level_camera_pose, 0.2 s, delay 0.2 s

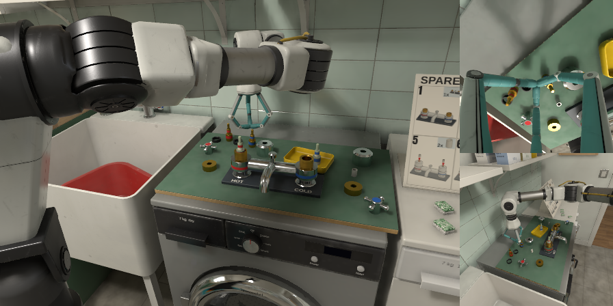R 39 481 1015, 0 100 0, 2 0 -100, 0, tips 0 -5 167, 5 3 168, -6 3 168. Base. Camera 1383, -3 48 88, 100 6 0
R510620504500600500502500400000t500500500i500500500m500500500 B500500500

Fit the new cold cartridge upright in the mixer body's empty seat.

R510619498500600500502500400000t500503499i496497498m504498498
